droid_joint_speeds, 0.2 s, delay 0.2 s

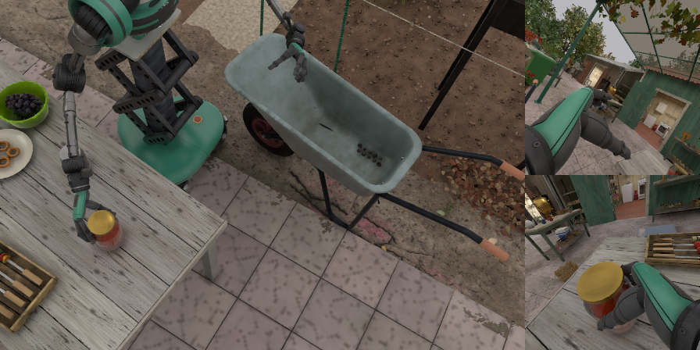R joints -24 17 50 95 35 -30 58, 299 -670 816, 75 3 -66, 3 -100 -1, 94, tips 12 -6 124, 21 105 124, 3 101 125, -13 98 122, -28 97 106. L joints 44 43 -54 80 -7 39 131, 554 62 1037, -12 -99 -9, -90 15 -42, 96, tips 15 12 123, 21 -106 124, 4 -106 125, -13 -107 122, -28 -104 102. Torso joints 300. Camera 987 -936 2331, -20 42 -89, 86 51 5

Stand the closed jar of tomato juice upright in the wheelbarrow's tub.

[-0.10, -0.02, 0.06, 0.09, 0.07, -0.03, -0.01, 0.18, 0.008, 0.002, 0.004, 0.000, 0.000, 0.000, 0.000, 0.000, 0.000, 0.000, 0.000, 0.000, 0.000, 0.000, 0.000, 0.01, -0.01, 0.00, -0.02, 0.00, 0.01, 0.00, 0.00, 0.000, 0.000, 0.000, 0.000, 0.000, 0.000, 0.000, 0.000, 0.000, 0.000, 0.000, 0.000, 0.000, 0.000, 0.000, 0.000]
